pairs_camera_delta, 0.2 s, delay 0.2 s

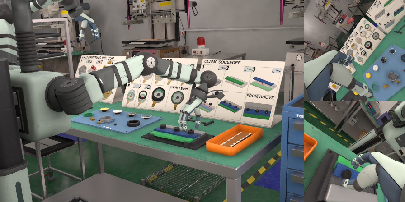R 154 102 1380, 6 97 23, -89 16 -43, 42, tips 14 12 104, 20 67 105, 6 67 106, -9 34 51. L -283 -288 1585, 6 97 24, -64 22 -74, 81, tips 13 10 103, 18 -89 104, 3 -89 105, -11 -90 102. Base. Camera 1298, -6 -97 -24

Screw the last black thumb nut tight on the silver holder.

R: position x=-2 y=-37 z=-8 rotation rx=-2.1 ry=-34.2 rz=-8.2 grip=+11 thumb thumb_x=-1 thumb_y=-5 thumb_z=+0 index index_x=-1 index_y=+6 index_z=+0 middle middle_x=-1 middle_y=+6 middle_z=-1 ring ring_x=+0 ring_y=+0 ring_z=+4 | L: position x=+0 y=+0 z=+0 rotation rx=+0.0 ry=+0.0 rz=-0.1 | base forward=+0 left=+0 turn_left=+0.0
